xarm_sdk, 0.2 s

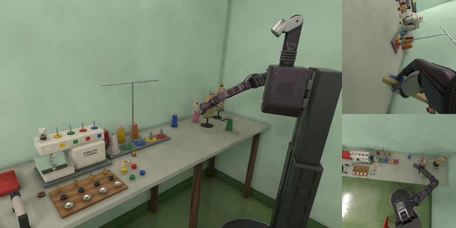R 521 -404 137, 47 -32 -82, 60 80 3, 2, tips 13 28 104, 15 48 106, 6 38 53, -8 36 47, -18 35 42. Base. Camera 175 1135 625, 34 -89 -30, -93 -37 5
arm.set_servo_cartesian([521.2, -403.5, 137.4, 177.6, 34.8, 141.7])
arm.set_gripper_position(24)
arm.move_thumb(12.9, 28.1, 104.3)
arm.move_index(15.0, 47.8, 105.6)
arm.move_middle(5.5, 38.2, 52.8)
arm.move_ring(-8.1, 35.9, 46.8)
arm.move_little(-18.2, 34.6, 42.4)
base.move(0.0, 0.0, 0.0)

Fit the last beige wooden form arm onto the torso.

arm.set_servo_cartesian([520.5, -418.6, 146.3, 177.4, 41.6, 144.6])
arm.set_gripper_position(5)
arm.move_thumb(17.0, 49.2, 96.2)
arm.move_index(17.0, 26.5, 95.5)
arm.move_middle(5.5, 38.2, 52.7)
arm.move_ring(-8.2, 36.1, 46.5)
arm.move_little(-17.9, 34.6, 42.4)
base.move(0.1, 0.0, 0.0)
